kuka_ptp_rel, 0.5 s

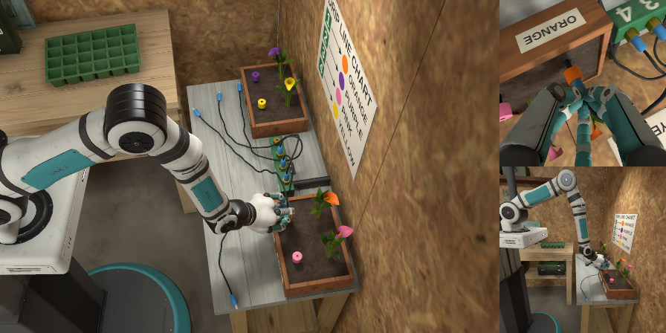R joints -7 55 114 -27 -39 7, 649 141 134, 66 37 -65, 57 32 76, 10, tips 0 -9 145, 9 0 144, 8 13 148, -7 13 147, -10 0 145. Torso joints 871. Base. Camera 573 -483 1342, -1 54 -84, 100 0 -2

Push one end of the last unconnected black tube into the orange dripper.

PTP_REL {A1 2.63, A2 -5.79, A3 8.82, A4 -1.97, A5 -2.42, A6 -1.53}
GRIP(52.4)
SET_thumb({thumb_x 0.0, thumb_y -24.8, thumb_z 2.9})
SET_index({index_x 25.4, index_y -8.9, index_z 3.1})
SET_middle({middle_x 16.2, middle_y 23.0, middle_z 3.5})
SET_ring({ring_x -17.0, ring_y 22.5, ring_z 4.6})
SET_little({little_x -26.1, little_y -8.6, little_z 4.4})
